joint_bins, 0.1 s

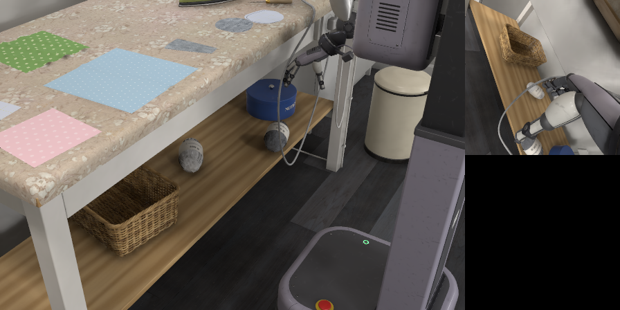R joints 117 10 -12 140 -35 62 -13, 319 -160 384, 4 3 -100, 88 47 5, 81, tips 13 -10 103, 18 89 104, 3 90 105, -11 90 102. Torso joints 680. Camera -253 1091 1060, 45 -70 -56, -84 -54 0

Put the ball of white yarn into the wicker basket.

126 133 132 128 136 127 120 255 128 128 128 128 128 128 128 128 128 128 128 128 128
